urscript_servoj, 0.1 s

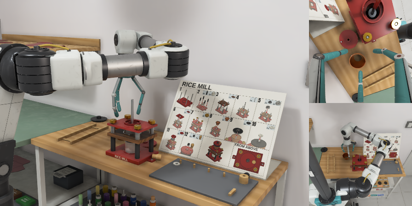R joints 97 40 -84 95 -87 99 114, 522 -128 133, -2 -2 -100, -52 85 -1, 94, tips 0 -53 199, 46 26 200, -46 27 199. Torso joints 327. Base. Camera -531 -906 471, 83 50 -22, 52 -85 2
servoj([1.6863, 0.7011, -1.4739, 1.6578, -1.5142, 1.7314, 1.9851])
rq_move(118)
set_thumb([0.000, -0.053, 0.199])
set_index([0.046, 0.026, 0.200])
set_middle([-0.046, 0.027, 0.199])
set_torso([0.327])
set_base([0.000, 0.000, 0.0000])

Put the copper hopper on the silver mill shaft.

servoj([1.6652, 0.6654, -1.4802, 1.6216, -1.5444, 1.6968, 1.8851])
set_thumb([0.000, -0.054, 0.199])
set_index([0.047, 0.026, 0.199])
